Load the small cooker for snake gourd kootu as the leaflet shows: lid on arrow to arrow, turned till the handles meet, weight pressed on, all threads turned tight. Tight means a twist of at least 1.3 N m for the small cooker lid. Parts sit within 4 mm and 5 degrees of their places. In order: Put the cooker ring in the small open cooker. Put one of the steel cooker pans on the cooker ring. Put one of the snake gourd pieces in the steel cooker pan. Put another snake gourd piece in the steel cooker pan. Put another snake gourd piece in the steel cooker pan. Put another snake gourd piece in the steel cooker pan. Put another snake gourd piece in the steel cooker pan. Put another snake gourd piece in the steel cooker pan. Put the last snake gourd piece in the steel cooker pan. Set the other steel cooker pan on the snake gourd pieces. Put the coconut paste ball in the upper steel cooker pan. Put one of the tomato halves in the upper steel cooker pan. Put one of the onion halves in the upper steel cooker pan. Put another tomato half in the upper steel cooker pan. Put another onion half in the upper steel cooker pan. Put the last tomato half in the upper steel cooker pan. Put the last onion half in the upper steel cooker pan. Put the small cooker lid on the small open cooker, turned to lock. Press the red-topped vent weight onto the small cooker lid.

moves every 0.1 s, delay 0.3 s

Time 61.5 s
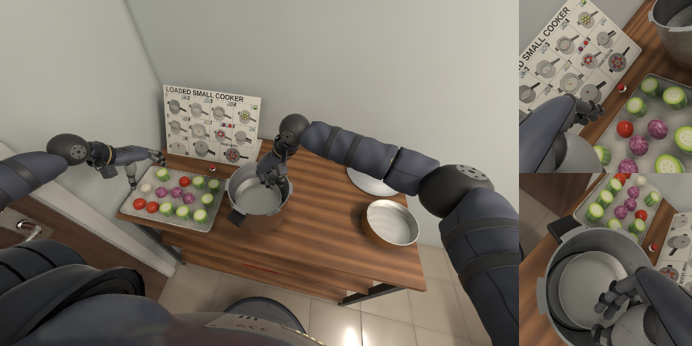C553 R510634342534594491410535526012t515533624i524561625m506560626r490540566l479539559e579574295 L408633350500600500442500419096t515512623i521394624m504394625r487393622l472396602e364569260

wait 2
R497502498498500501500
R492505495495501501500
R484510491491503502500
R476514488487504504500
R474520486486504505500
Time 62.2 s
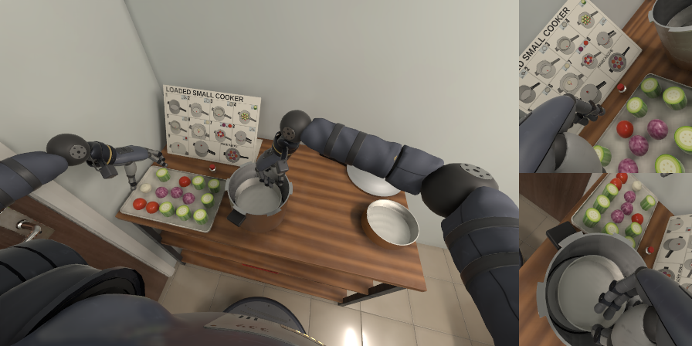C553 R509632341532594490410534526012t515533624i524561625m506560626r490540566l479539559e580573295 L408633350500600500442500419096t515512623i521394624m504394625r487393622l472396602e364569260

R477526486488504504500
R486533490492503503500
R495538494
R500539497
R500536498e491513495
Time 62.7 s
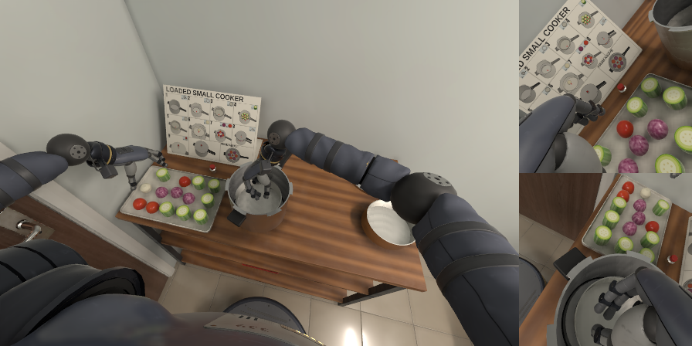C553 R498642334525591468409534525012t515533624i524561625m506560626r490540566l479539559e569581295 L409633350500600500442500419096t515512623i521394624m504394625r487393622l472396602e364569259

R500529499
R500520499
R501512498
R501506496
R502502495500500500500
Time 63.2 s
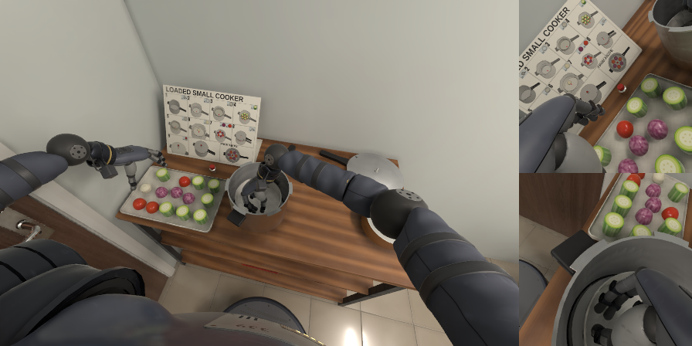C553 R496660332524591465409533524012t515533624i524561625m506560626r490540566l479539559e563589292 L408633350500600500442500419096t515512623i521394624m504394625r487393622l472396602e364569259

R502500495
R501499495
R501500495
R501500497
hold
